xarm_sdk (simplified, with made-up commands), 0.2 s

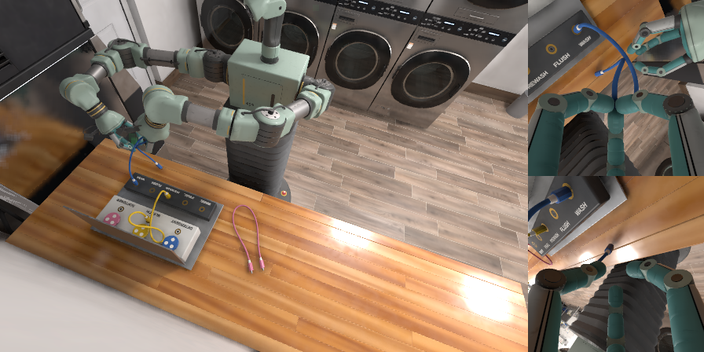R 424 -404 112, 5 54 -84, -90 -33 -27, 27, tips 0 -21 146, 19 11 146, -19 11 147. L 447 -281 225, -5 -49 -87, -9 -86 50, 3, tips 0 8 133, 9 -6 134, -9 -5 134. Base. Camera 832 208 866, -52 -11 -85, -32 94 8
right.set_servo_cartesian([423.8, -404.3, 111.9, -161.9, 28.3, -61.0])
right.set_gripper_position(162)
right.move_thumb(0.0, -21.3, 146.1)
right.move_index(18.6, 11.2, 146.2)
right.move_middle(-18.8, 10.5, 146.7)
left.set_servo_cartesian([446.9, -280.7, 225.2, 150.2, -0.1, -5.9])
left.set_gripper_position(21)
left.move_thumb(0.0, 8.4, 133.0)
left.move_index(9.1, -5.8, 133.8)
left.move_middle(-8.6, -5.2, 133.8)
base.move(0.0, 0.0, 0.0)

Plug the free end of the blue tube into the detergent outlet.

right.set_servo_cartesian([423.3, -404.5, 112.3, -161.9, 28.3, -61.0])
right.set_gripper_position(164)
right.move_thumb(0.0, -21.0, 146.0)
right.move_index(18.4, 11.0, 146.5)
right.move_middle(-19.0, 10.7, 146.9)
left.set_servo_cartesian([445.3, -275.1, 230.8, 150.2, -0.1, -5.9])
left.set_gripper_position(0)
left.move_thumb(0.0, -1.3, 125.9)
left.move_index(-4.1, 2.2, 123.1)
left.move_middle(4.5, 2.5, 123.1)
base.move(0.0, -0.1, 0.0)
